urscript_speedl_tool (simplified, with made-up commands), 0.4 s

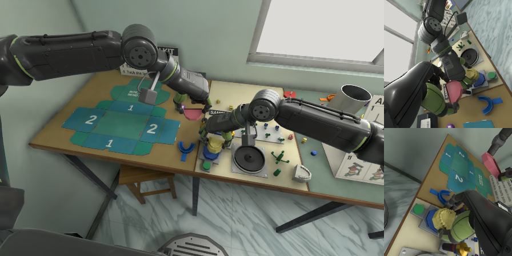R 78 484 331, 0 100 -1, -94 1 35, 46, tips 15 14 124, 24 74 126, 6 77 125, -10 43 56, -22 42 51. L 5 347 353, 1 98 19, -100 1 -2, 34, tips 15 -11 124, 15 -77 125, 6 -43 69, -10 -41 61, -22 -40 56. Base. Camera 561, 0 77 64, 100 0 0

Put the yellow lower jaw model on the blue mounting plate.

right: speedl(in_tool([0.002, 0.010, 0.042, 0.00, -0.01, -0.04]), a=5)
right: rq_move(172)
right: set_thumb([0.000, 0.000, 0.000])
right: set_index([0.000, 0.000, 0.000])
right: set_middle([0.000, 0.000, 0.000])
right: set_ring([0.000, 0.000, 0.000])
right: set_little([0.000, 0.000, 0.000])
left: speedl(in_tool([0.001, 0.000, -0.001, 0.00, 0.00, 0.00]), a=5)
left: rq_move(203)
left: set_thumb([0.000, 0.000, 0.000])
left: set_index([0.000, 0.000, 0.000])
left: set_middle([0.000, 0.000, 0.000])
left: set_ring([0.000, 0.000, 0.000])
left: set_little([0.000, 0.000, 0.000])
set_base([0.000, 0.000, 0.000])
